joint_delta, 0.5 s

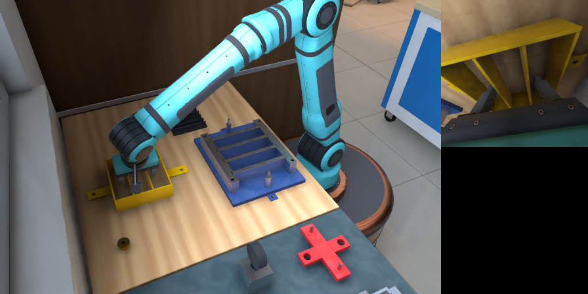R joints 10 14 101 -25 72 112, 720 -210 30, -15 -38 -91, 92 -38 0, 76. Camera 1054 467 765, -53 -54 -66, -71 70 0

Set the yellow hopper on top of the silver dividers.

R500501499501502499470
